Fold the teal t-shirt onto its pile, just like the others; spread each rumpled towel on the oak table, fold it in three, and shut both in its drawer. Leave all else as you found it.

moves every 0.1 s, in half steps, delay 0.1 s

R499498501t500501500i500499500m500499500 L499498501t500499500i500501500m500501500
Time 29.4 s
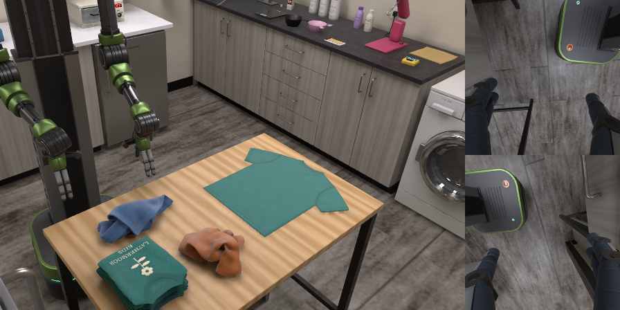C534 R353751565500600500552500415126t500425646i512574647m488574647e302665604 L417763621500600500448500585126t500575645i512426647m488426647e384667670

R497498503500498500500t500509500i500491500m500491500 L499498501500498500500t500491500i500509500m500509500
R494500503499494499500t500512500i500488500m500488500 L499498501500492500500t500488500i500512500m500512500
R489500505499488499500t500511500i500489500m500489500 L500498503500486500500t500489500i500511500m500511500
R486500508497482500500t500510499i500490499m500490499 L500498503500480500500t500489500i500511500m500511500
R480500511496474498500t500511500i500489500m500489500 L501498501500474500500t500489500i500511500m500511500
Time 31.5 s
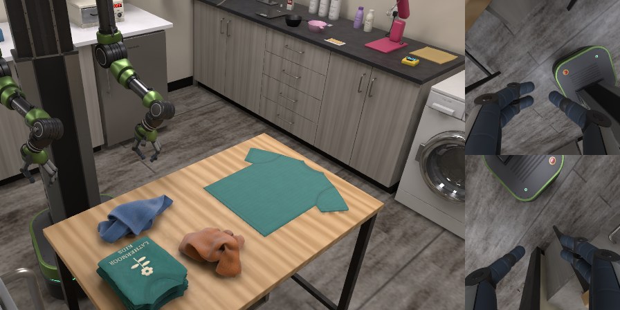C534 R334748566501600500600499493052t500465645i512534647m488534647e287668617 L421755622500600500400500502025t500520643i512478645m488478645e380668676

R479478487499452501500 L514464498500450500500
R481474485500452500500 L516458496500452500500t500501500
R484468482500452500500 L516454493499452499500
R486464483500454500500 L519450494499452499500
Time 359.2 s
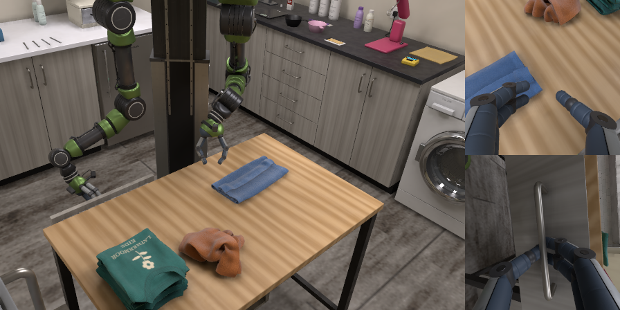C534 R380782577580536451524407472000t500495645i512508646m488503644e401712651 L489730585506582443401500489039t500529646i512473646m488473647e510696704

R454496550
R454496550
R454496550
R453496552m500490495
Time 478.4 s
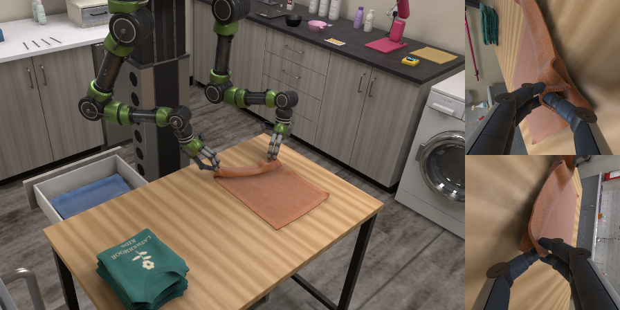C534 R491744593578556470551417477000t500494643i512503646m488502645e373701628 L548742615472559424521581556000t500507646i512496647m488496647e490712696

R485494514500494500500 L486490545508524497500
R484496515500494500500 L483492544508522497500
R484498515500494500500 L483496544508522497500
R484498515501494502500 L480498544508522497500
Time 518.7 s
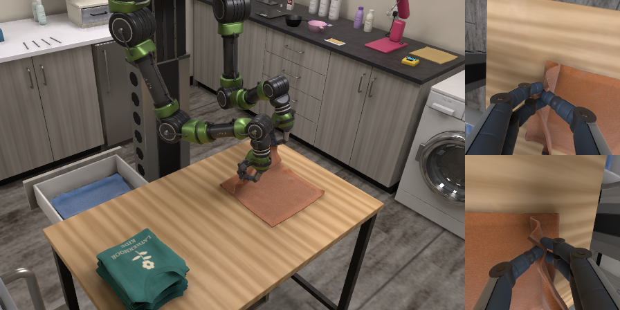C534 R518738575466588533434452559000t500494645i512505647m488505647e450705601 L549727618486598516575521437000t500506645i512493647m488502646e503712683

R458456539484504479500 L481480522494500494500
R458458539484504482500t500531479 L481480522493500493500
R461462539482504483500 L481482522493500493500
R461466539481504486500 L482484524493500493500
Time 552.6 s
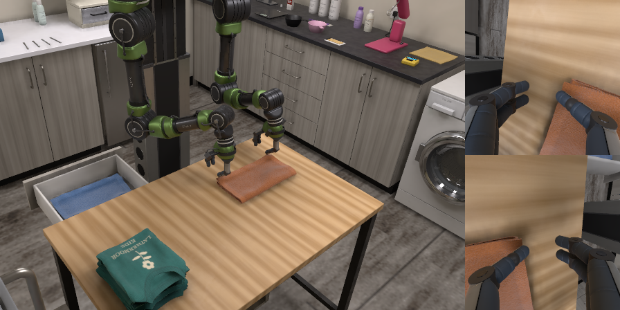C534 R491744591473591530438460567038t500472645i512527647m488527647e419712615 L539744634473591531572540443039t500529645i512472646m488472646e496712695

hold
R498498504 L497498502
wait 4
R502496499499500498500 L501496497497500499500
R504490495 L503490493496502498500
R511484491497500495500 L507484488492504495500
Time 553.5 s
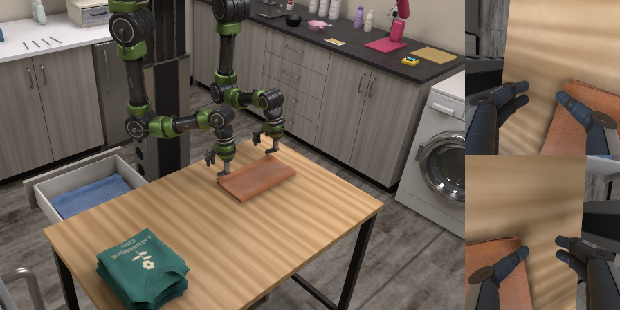C534 R491744592473592530438460567038t500472645i512527647m488527647e419712615 L539744634473591530572540443039t500529645i512472646m488472646e496712695

R516480488494500494500 L511480484491504494500
R522478483493500493500 L514478477491504494500
R528478480491500494500 L518476472491504494500
R534480476491500494500 L522480464491504494500
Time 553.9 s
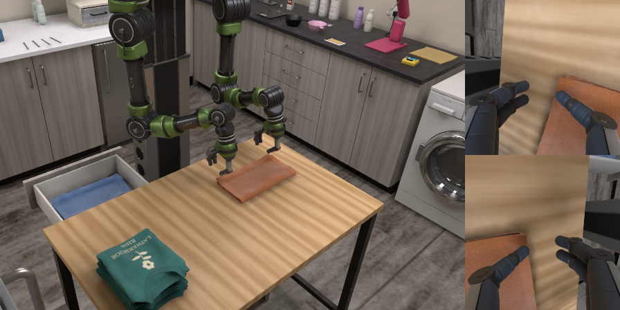C534 R494741590476593528437463568038t500472645i512527647m488527647e421712615 L541741631476593527571536440039t500529645i512472646m488472646e497712694

R541482471491500494500 L525482458491502494500
R549486469493500493500 L528488451491502494500
R551490465494502494500 L530492447492502495500
R553496464494502494500 L533496443494502494500
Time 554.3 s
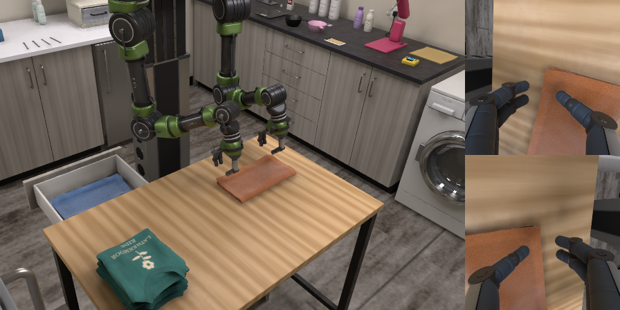C534 R500738585479595524436468570038t500472645i512527647m488527647e426712613 L545738625479595523572531437039t500529645i512472646m488472646e500712689

R554500463494502494500 L534500442494502494500
R556506462491500494500 L534504442493500493500
R554510463491500494500 L533508443491500494500
R552514462 L532514446
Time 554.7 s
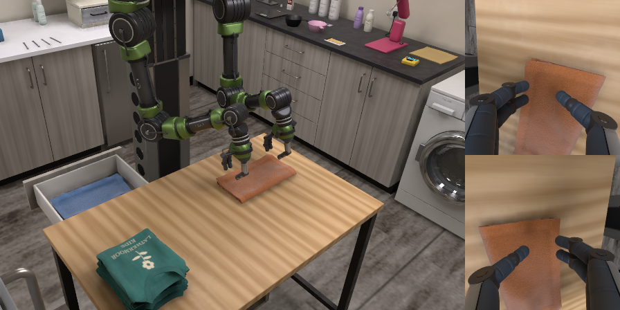C534 R509738579482596521436472571038t500472645i512527647m488527647e433711610 L550738615482596520572527436039t500529645i512472646m488472646e504712683

R546518464495502496500 L531518449495500496500
R544522465497502495500 L532522453495500496500
R540526467497500495500 L530526457495500496500
R534526468497500495500 L526526462
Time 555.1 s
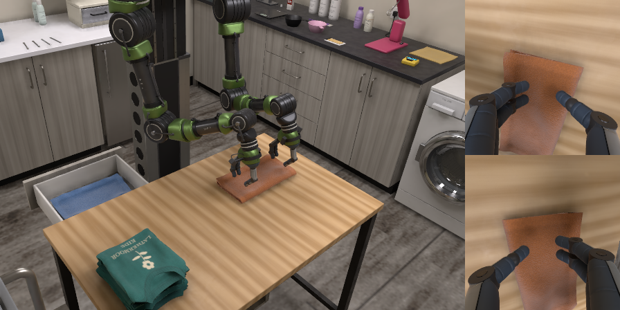C534 R517741573484597518435476572038t500472645i512527647m488527647e439709607 L556741607484597517572523435039t500529645i512472646m488472646e507711677

R529526472 L523526469496500498500
R524522478496500498500 L519522474
R518518484 L514516481498500497500
L509510487
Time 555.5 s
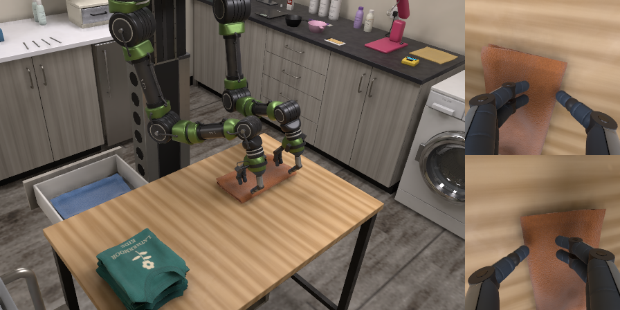C534 R523745568486598517435478573038t500472645i512527647m488527647e442708605 L560745601485598516573521435039t500529645i512472646m488472646e510710674

R504504495499500498500
hold
hold
R498498501
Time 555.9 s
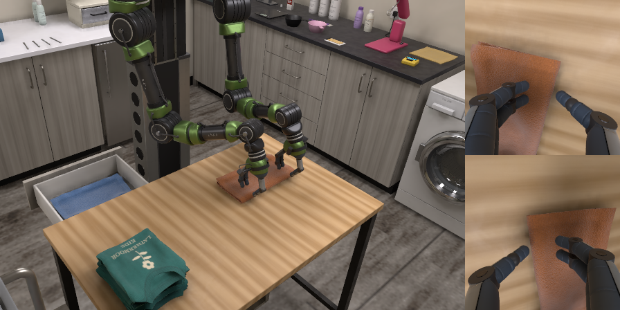C534 R524747567486598516435479573038t500472645i512527647m488527647e443708605 L561747599486598515573520434039t500529645i512472646m488472646e510710673

hold
R498500501 L498500501
R499506503 L498508504
R498514501 L498518504
R498516501 L496526505
R498514501 L497528502
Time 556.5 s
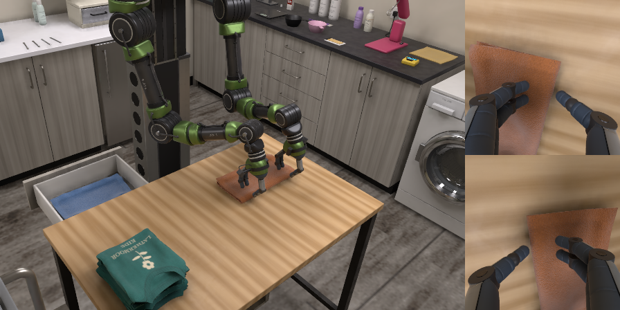C534 R524748567486598516435479573038t500472645i512527647m488527647e443708605 L561748600487598515573520434039t500529645i512472646m488472646e510710673

L497526502
R500506500 L497522502
L497518502
L497514502
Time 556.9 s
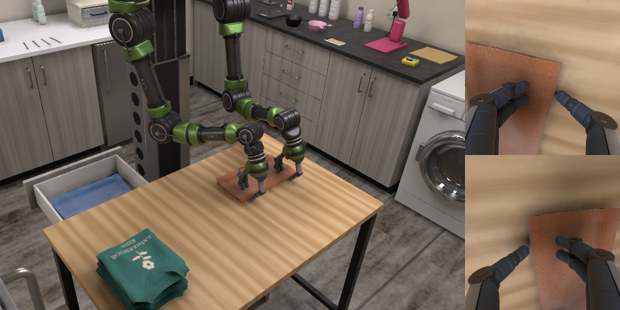C534 R524750567486598516435479573038t500472645i512527647m488527647e443708605 L561752600487598515573520434039t500529645i512472646m488472646e509711674

L497508502
R498500501 L497506502t500500501i500501500m500501500
R498502501 L497504502
hold
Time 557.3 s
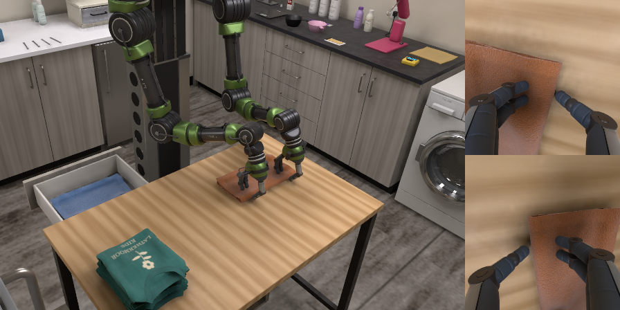C534 R524750567486598516435479573038t500472645i512527647m488527647e443708605 L561753600487598515573519434039t500528645i512472646m488472646e509711674

Lt500501501i500502500
L497504502i500502501m500502500
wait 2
Li500502500
hold
Rt500504500i500496500m500496500 Lt500496500i500507499m500505500
R498500501t500505500i500495500m500495500 L496504505t500495500
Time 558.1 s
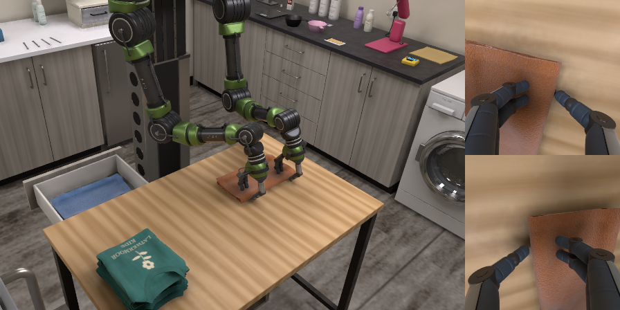C534 R524750567486598516435479573038t500472645i512527647m488527647e443708605 L561753600487598515573520434038t500528646i512472647m488473646e509711674

R497500502i500495500m500495500 L494502506t500495500m500505500
R494500506t500505500i500495500m500495500 L493502507t500495500i500506500m500505500
R494498506t500505500i500495500m500495500 L493500507t500495500m500505500
R493498507t500505500i500495500m500495500 L493502507t500495500i500505500m500505500
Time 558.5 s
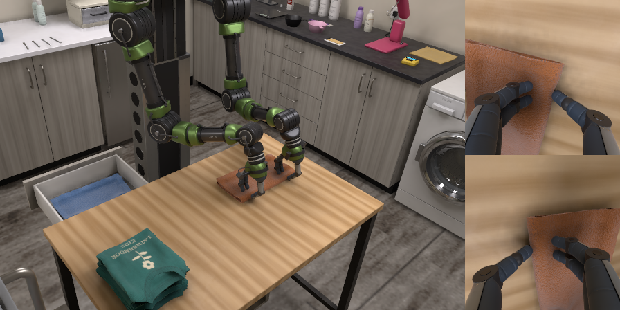C534 R524751567486598516435479573027t500477645i512521647m488522647e442708605 L560753600487598515573520434027t500522646i512478647m488479647e509711674

R494498506t500505500i500495500m500495500 L494502506t500495500i500506500m500505500
R493502507t500505500i500495500m500495500 L494502506t500495500m500505500
R494504506t500505500i500495500m500495500 L494502506t500495500i500505500m500505500
R493504507t500505500i500495500m500495500 L494502506t500495500i500506500m500505500
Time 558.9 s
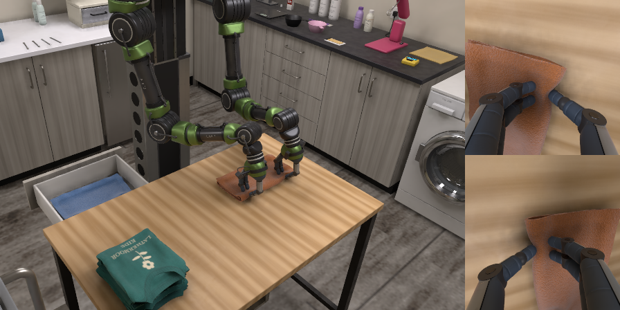C534 R523750568486598516435479573015t500483645i512516647m488516647e442709606 L559753601487598515573520435017t500517646i512482647m488483647e509711675

R494504506t500505500i500495500m500495500 L493502507t500494500m500505500
R494502506t500505500i500495500m500495500 L493502507t500494500i500506500m500506500
R494500506t500505500i500495500m500495500 L493502507t500493499i500506499m500506499
R496500505t500505500i500494500m500494500 L494502506t500498499i500507499m500507499
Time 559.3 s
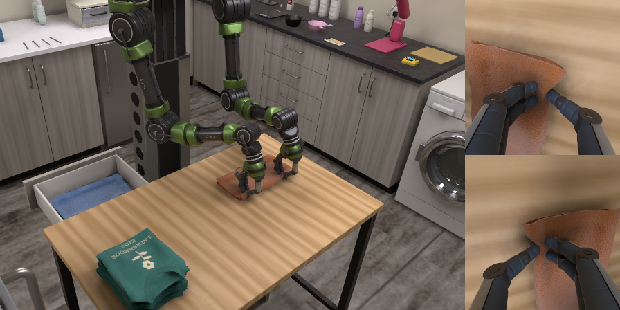C534 R522751569486598516435479573005t500488646i512511647m488511647e441709606 L559752601487598515573520434011t500514647i512485647m488486647e508711676

Rt500505500i500494500m500494500 Li500504499m500507499
R498502504t500505500i500493500m500494500 Li500502499
Ri500493499m500493499 Lm500507499
Rt500503499m500495499 Lm500503499
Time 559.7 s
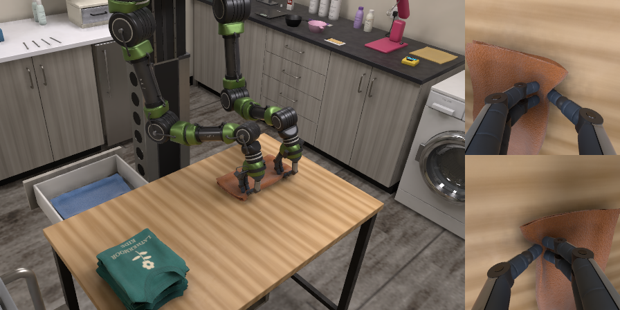C534 R522751569486598516435479573000t500491647i512508648m488508648e440709606 L558752602487598515573520434010t500516647i512487647m488489648e508711676

R498502501t500512495i500490496m500490496 Lt500489495i500508497m500508496
Rt500520490i500484492m500484492 Lt500481491i500514495m500514493
Rt500525486i500480489m500480489 Lt500476488i500518493m500519491
hold
Lm500517492
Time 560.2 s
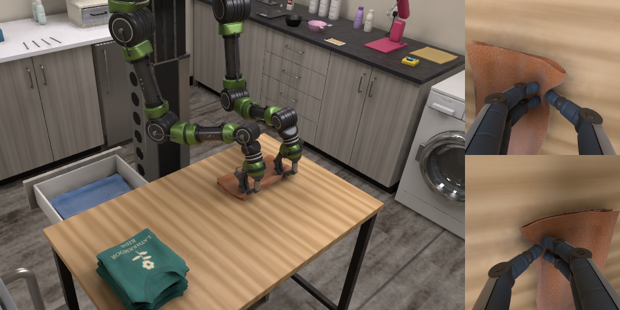C534 R522751569486598516435479573000t500492646i512506648m488506648e440709606 L558752602487598515573520434005t500511645i512488646m488491647e508711676

Rm500481490
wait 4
R498496501 L498496501
R498490501499500498500 L498488504
R497482502 L498478504
R494474506 L494470506499498498500
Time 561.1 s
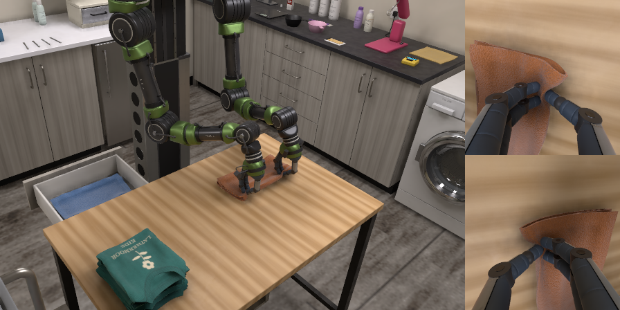C534 R522750569486598516435479573000t500493646i512505647m488506647e440709606 L558751602486598515573520434004t500511644i512488647m488492646e508711676

R491468508497502499500 L493464507
R491466508 L492462510499498498500
R490466511496500498500 L490462511496498498500
R490466511496500498500 L490462511
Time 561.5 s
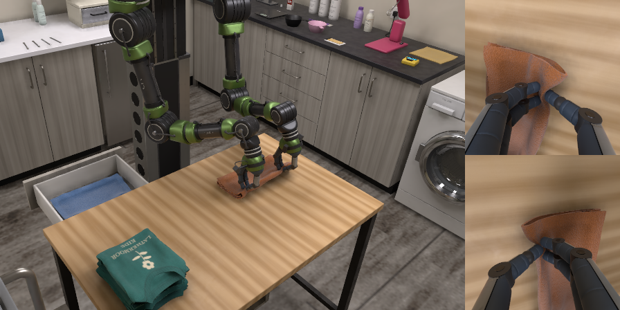C534 R521746570487598515435480573000t500493646i512505647m488506647e439709607 L557746603487598515573519435004t500511644i512488647m488492646e507711677

R487466513495500496500 L489462512495498496500
R486464516495500496500 L487462513495498496500
R483464518494500494500 L485462517494498494500
R481462519494500494500 L482462521494498494500
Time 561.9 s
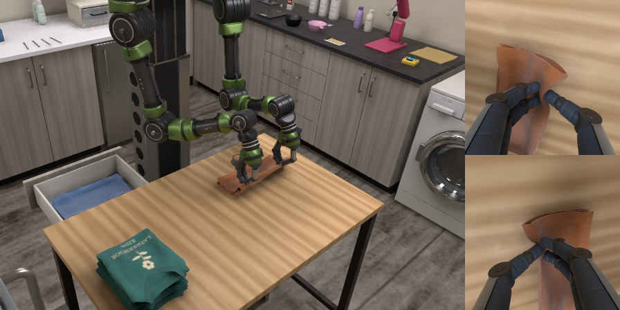C534 R519741572489599512435484574000t500493646i512505647m488506647e438710608 L556740605489599512574516435004t500511644i512488647m488492646e506712678

R480464520494500494500 L481462522496498493500
R481466522495500496500 L479464523496498493500
R482470521495500496500 L481468519
R485476517 L485476517496500498500
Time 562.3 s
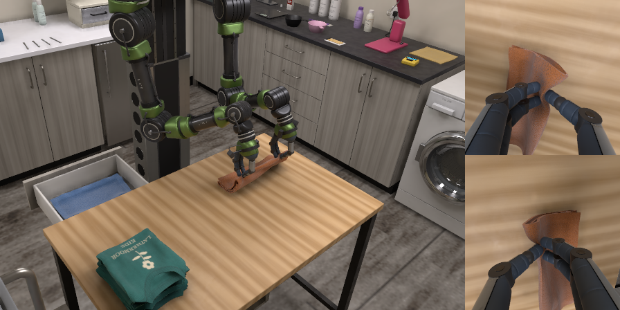C534 R517735575492599509434488574000t500493646i512505647m488506647e435711610 L553735608492599509576512436004t500511644i512488647m488492646e504712682

L490484511
hold
R497496502
hold
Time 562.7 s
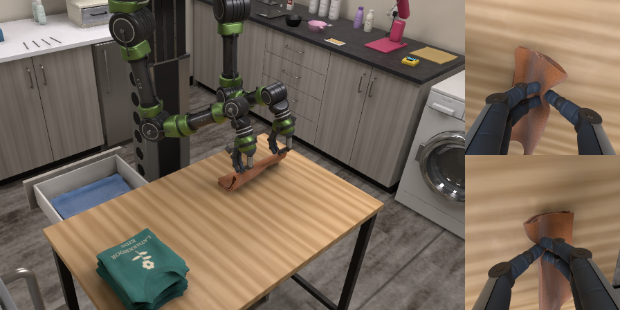C534 R515733577493599508434489574000t500493646i512505647m488506647e433711611 L552732609493599508576510435004t500511645i512488647m488492646e503712684

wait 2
R496490505499500498500 L496490505499498498500
R494482509498500497500 L494482509
R490468514 L490468514498498497500
R485460517495500496500 L486460519497498495500
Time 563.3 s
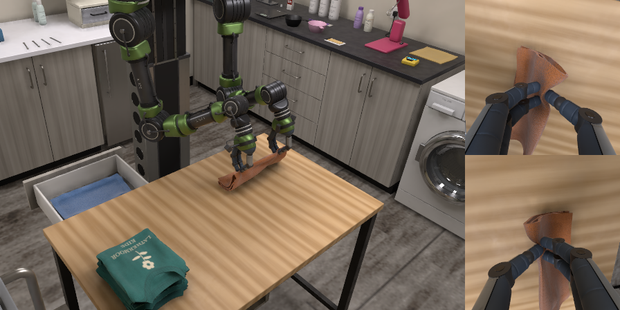C534 R515731577494600507434490574000t500493646i512505647m488506647e433711611 L551731610493600507576510436004t500511645i512488647m488492646e503712684

R481452519495500496500 L481452519497498495500
R479450519495500496500 L481450519495498496500
R478450517495500496500 L479450516495498496500
R476452515495500496500 L476452515495498496500
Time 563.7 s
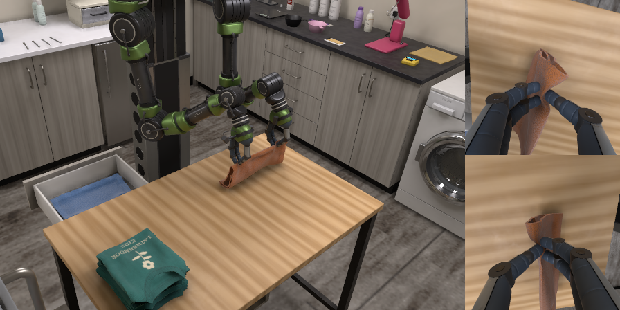C534 R512724580496600505434494575000t500493646i512505647m488506647e432711612 L549724613496600505577507436004t500511645i512489647m488492646e502712685

R473454510495500496500 L473456510497498495500
R471458507 L471458507497498495500
R468462502498500497500 L469462501
R466464496 L466464496
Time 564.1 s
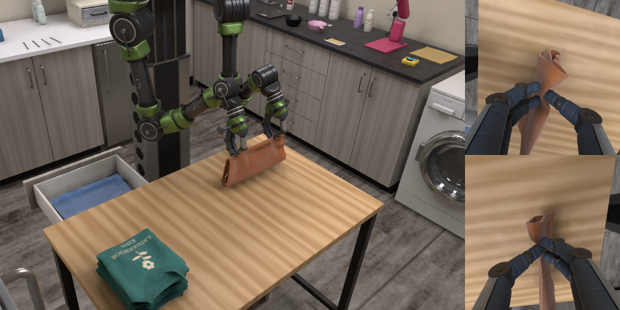C534 R509717582498600502434497575000t500493646i512505647m488506647e431711612 L545717614498600503578503437004t500511645i512489647m488492646e502712685

R463466491499500498500 L463468491497498499500
R461470487497500499500 L461470487
R460474485497500499500 L460472485497498499500
R458476482 L459474484498498497500
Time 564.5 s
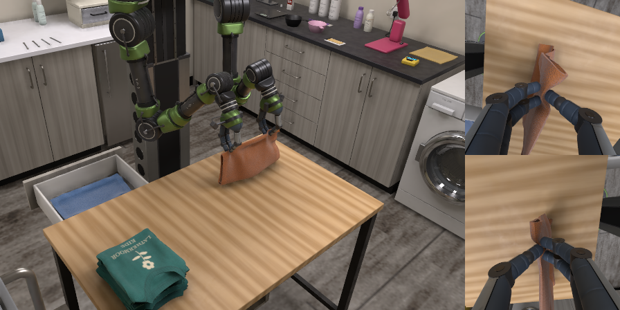C534 R503712580499600501433498575000t500493646i512505647m488506647e429712612 L540712613499600501578502438004t500511645i512489647m488492646e502712683

R459476481497500499500 L459476481
R459480481 L461480480
R466482484499500498500 L466484484
R475488487499500498500 L474488488
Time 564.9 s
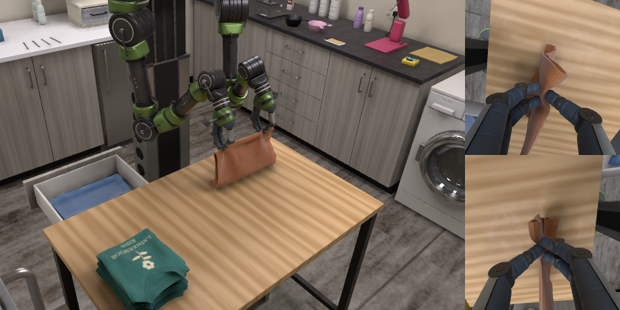C534 R497709577500600500433499575000t500493646i512505647m488506647e427712612 L534708609500600501579500438004t500511644i512489647m488492646e502712680

R483492492 L484492494498500501500
L492494498
hold
R498498501
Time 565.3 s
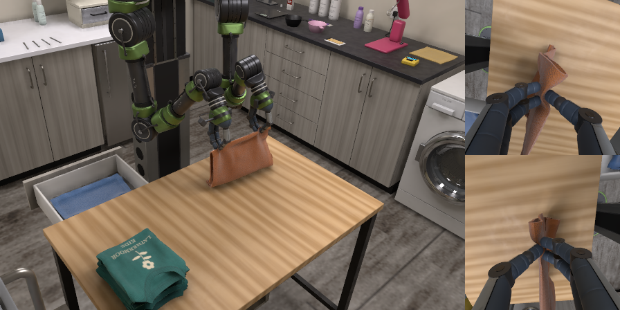C534 R494707575500600500434500575000t500493646i512505647m488506647e426712612 L531707608500600500579500438004t500511644i512489647m488492646e502712679

hold
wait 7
R498498501 L498498501
R498490501e498492501 L498490501e500492500
R498476501e498478501 L498476501e500478500
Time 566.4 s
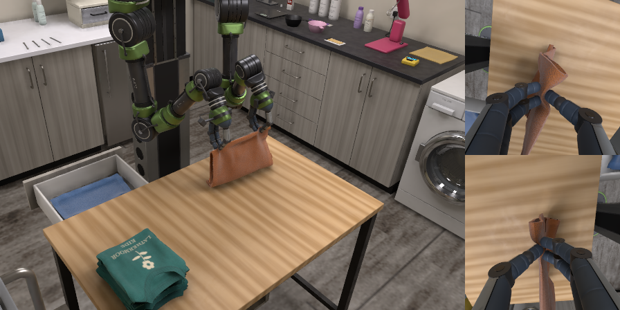C534 R494707575500600500434500575000t500493646i512505647m488506647e426712612 L531707608500600500579500438004t500511644i512489647m488492646e502712678

R498460501e498460501 L498460501e500460500
R498444501e502448499 L498444501e501448497
R498430501e509442496 L499430503e502442492
R499430503e508440497 L499430503e502440492
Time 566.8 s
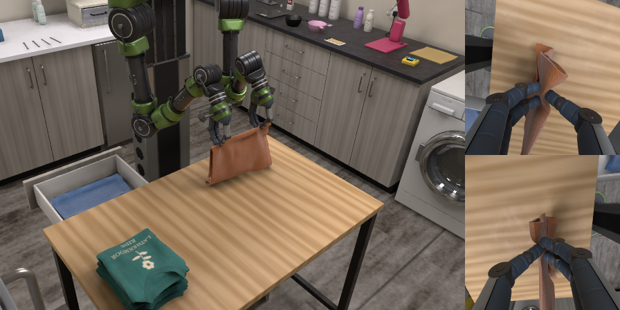C534 R494702575500600500434500575000t500493646i512505647m488506647e426707612 L531702608500600500579500438004t500511645i512489647m488492646e502707678

R499432503e506440498 L499432503e501440494
R499438503e500440500 L498438501e500440500
R498438501e500440500 L498438501e500440500
R498438501e500440500 L498440501e500440500
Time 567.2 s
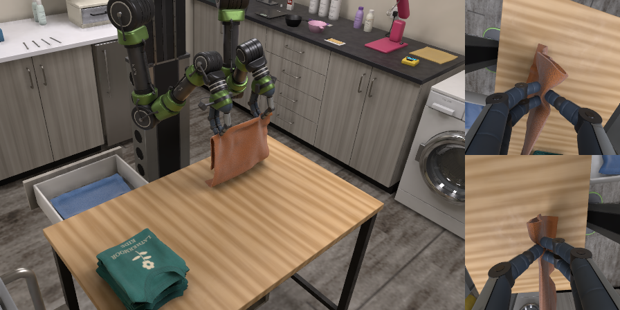C534 R495691575500600500434500575000t500493646i512505647m488506647e427697612 L531691608500600500579500438004t500511645i512489647m488492646e503697677

R498438501e500440500 L498438501e500440500
R498440501e498440501 L499440503e500440500
R498442501e498442501 L499440503e499440503
R498448501e492442503 L499448503e498442508
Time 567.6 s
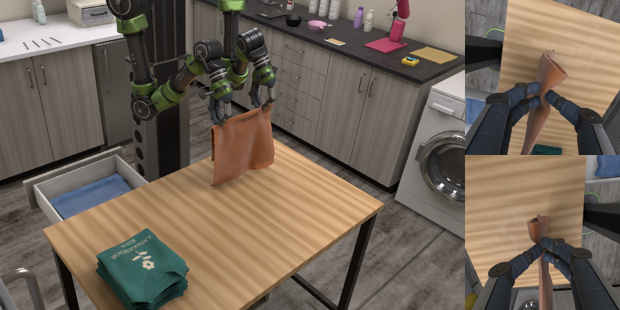C534 R494682575500600500434500575000t500493646i512505647m488506647e427688612 L531682608500600500579500438004t500511645i512489647m488492646e503688677

R498462501e489452505 L498462501e498452511
R497478502 L497478502
hold
L498494501499500498500
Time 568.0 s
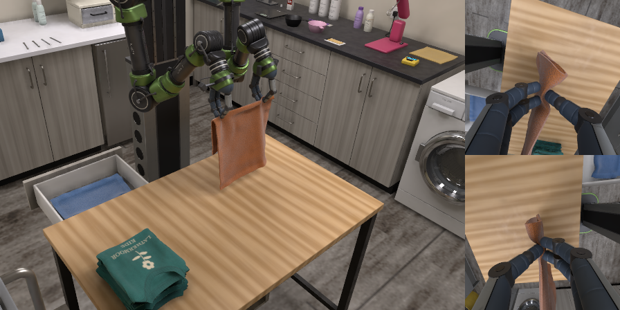C534 R494675575500600500434500575000t500493646i512505647m488506647e426680612 L531675608500600500579500438004t500511645i512489647m488492646e502680678

hold
hold
L499498503
hold
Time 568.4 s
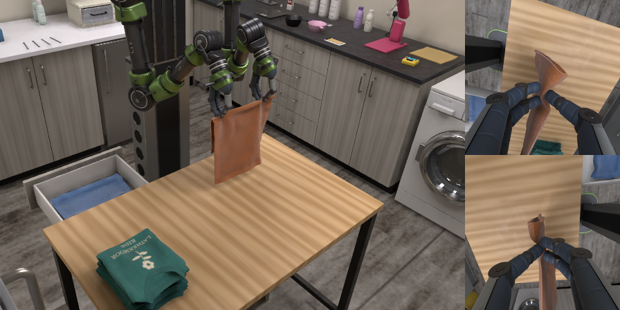C534 R494675575500600500434500575000t500493646i512505647m488506647e426679613 L531675608500600500579500438004t500511645i512489647m488492646e502679679

hold
hold
hold
hold
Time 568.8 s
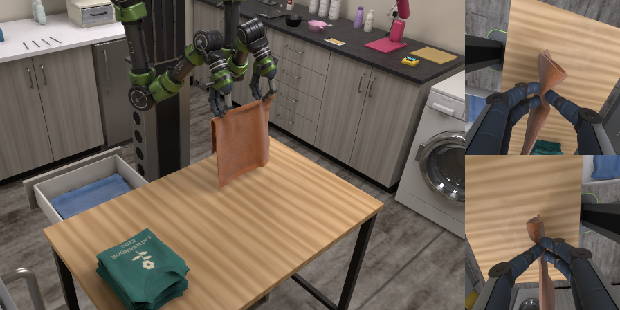C534 R494675575500600500434500575000t500493646i512505647m488506647e426679613 L531675608500600500579500438004t500511645i512489647m488492646e502679679

hold
hold
hold
hold
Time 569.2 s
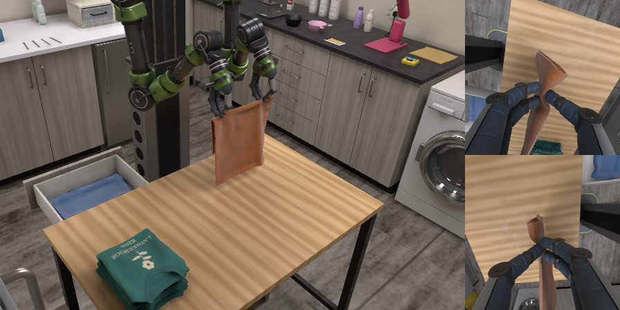C534 R494675575500600500434500575000t500493646i512505647m488506647e426679613 L531675608500600500579500438004t500511645i512489647m488492646e502679679

hold
hold
hold
hold
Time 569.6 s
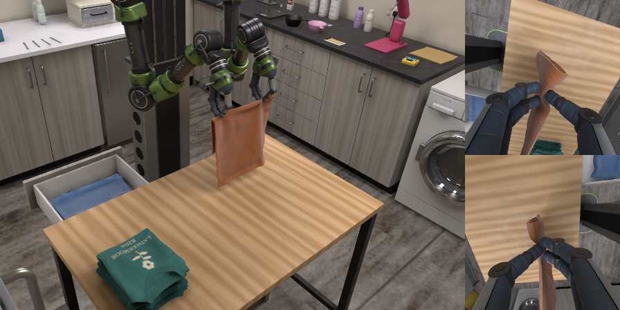C534 R494675575500600500434500575000t500493646i512505647m488506647e426679613 L531675608500600500579500438004t500511644i512489647m488492646e502679679

hold
hold
hold
hold
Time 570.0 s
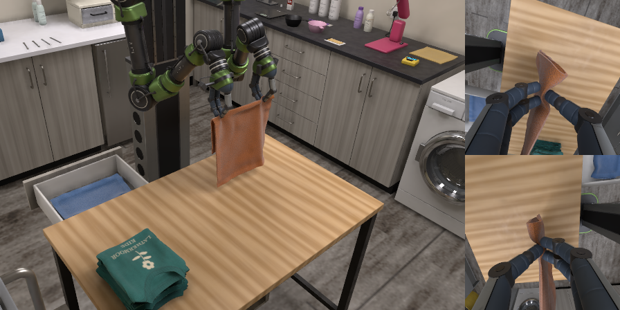C534 R494675575500600500434500575000t500493646i512505647m488506647e426679613 L531675608500600500579500438004t500511644i512489647m488492646e502679679

hold
B496499500
B486497499
B474495499
